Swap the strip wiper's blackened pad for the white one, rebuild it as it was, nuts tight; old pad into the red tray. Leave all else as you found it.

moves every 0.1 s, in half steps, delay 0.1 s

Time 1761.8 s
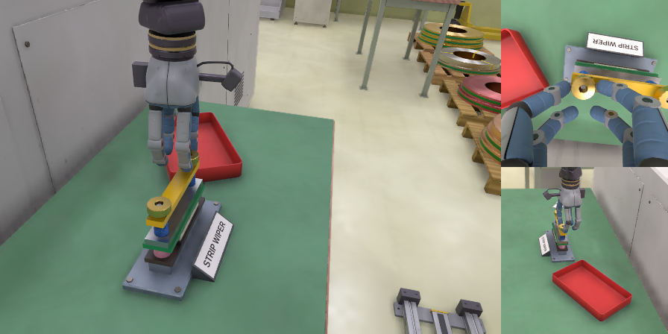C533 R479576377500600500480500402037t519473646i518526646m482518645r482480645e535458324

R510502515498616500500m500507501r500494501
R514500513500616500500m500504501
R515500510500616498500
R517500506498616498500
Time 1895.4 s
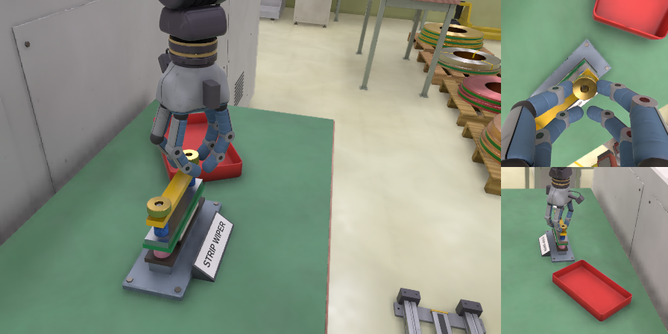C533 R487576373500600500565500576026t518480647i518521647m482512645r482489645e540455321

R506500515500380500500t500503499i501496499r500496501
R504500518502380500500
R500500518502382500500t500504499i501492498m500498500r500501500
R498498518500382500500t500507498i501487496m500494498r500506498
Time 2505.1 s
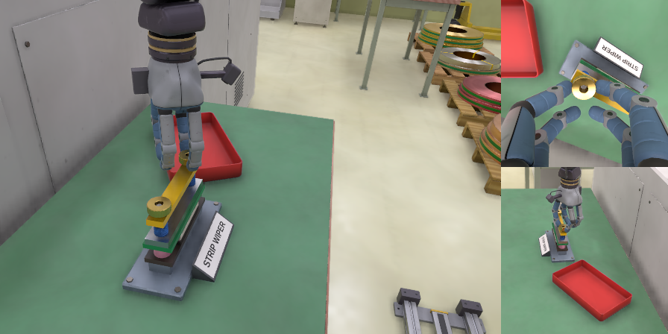C533 R479576374500600500548500412025t518479647i518520647m482513644r482487645e536457322

Ri502492498
Ri502492498m500501500r500499500
R500500500500500500500t499508497i502490497m500498499r500502499
Rt499507498i501492497
R500500500500506500500t500502499i500497499m500499500r500501500
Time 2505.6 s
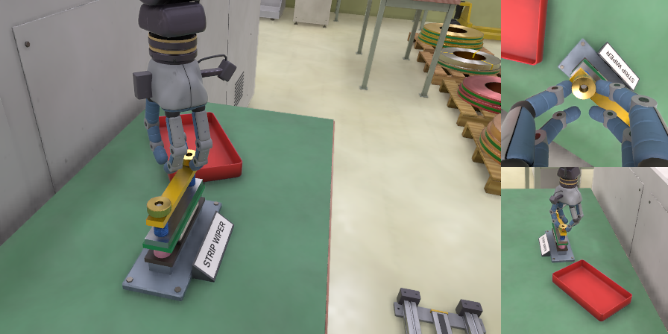C533 R480576373500600500558500418025t519479647i518520647m482512644r482488644e536457322

R498500500500514500500t500499500i500501500m500502501r500498501
R498500502500528500500
R497500506500544500500t500499500i500501500m500503500r500497500
R497500510500570500500t500499500i500501500m500503500
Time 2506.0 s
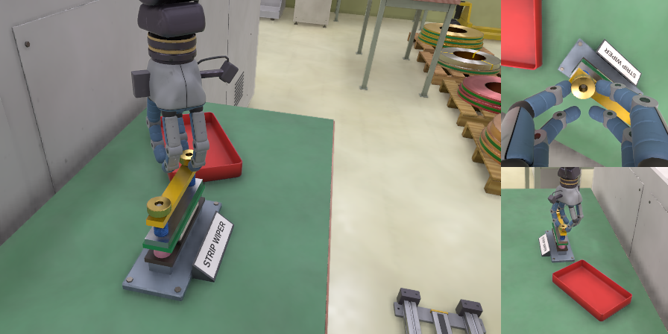C533 R479576374500600500546500411028t519477647i518521647m482513644r482486645e536457322

R498500514498592500500t500497500i500504500m500504500r500496500
R500500516498604500500t500494500i500507500m500510501r500490501
R502500518500608500500i500506500m500511502r500489502
R504500516500608500500t500497500r500491502
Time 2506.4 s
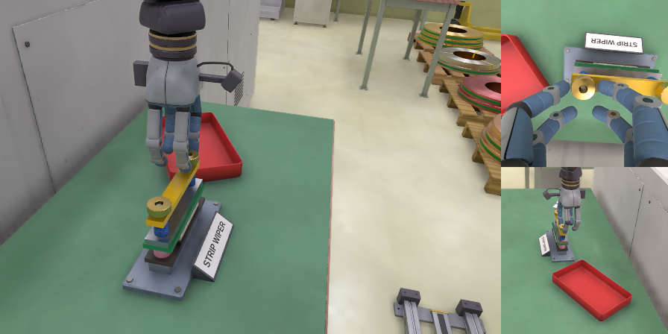C533 R479576377500600500474500403039t519472647i518527647m482522645r482478645e535458324

R508500513498608500500m500506501r500494501
R512500513498608500500t500501500
R513500511500608500500
R513500509500608498500
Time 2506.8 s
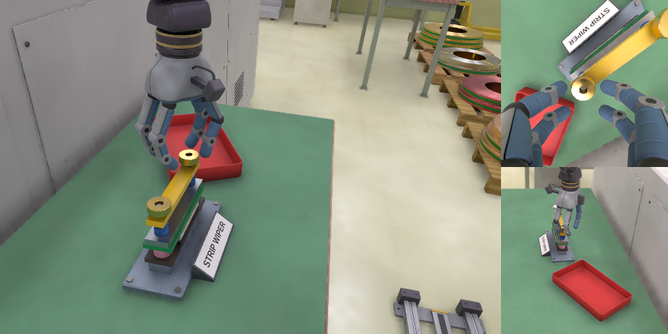C533 R481576379500600500420500440041t519472647i518528647m482527646r482473646e536458325

R515500504498608498500
R516502502498608500500
R518500498500606500500
R516500496500606500500
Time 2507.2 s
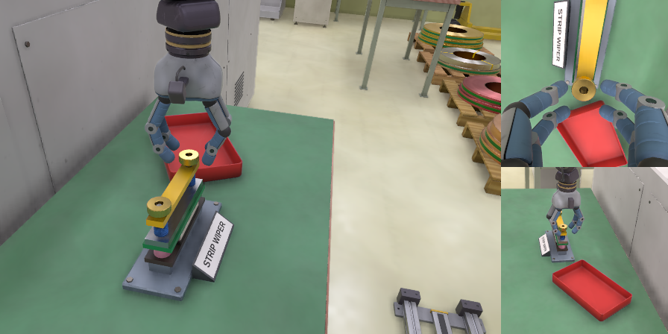C533 R484576380500600500402500520040t519472647i518528647m482528646r482472646e538457325

R515500494500608500500
R513500490498608500500
R511500489498608500500
R509500487500608500500
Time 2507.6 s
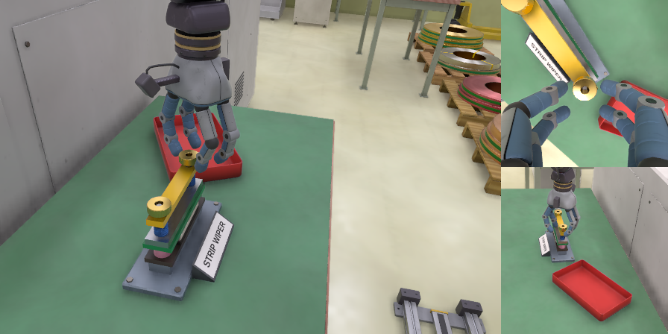C533 R487576378500600500442500582040t519472647i518528647m482528646r482472646e539456324

R506500485500600500500
R503500490500566500500
hold
hold
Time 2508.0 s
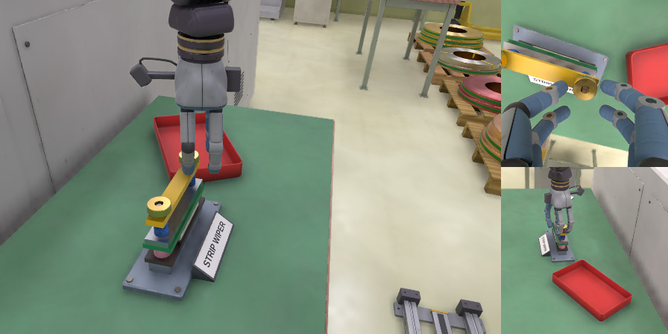C533 R488576376500600501487499599040t519472647i518528647m482528646r482472646e540455323

hold
Rt500504500i500496500m500497501r500503501
Rt500506500i500494500m500494501r500506501
Rm500496500r500506500
Rt500506500i500494500m500494500r500506500
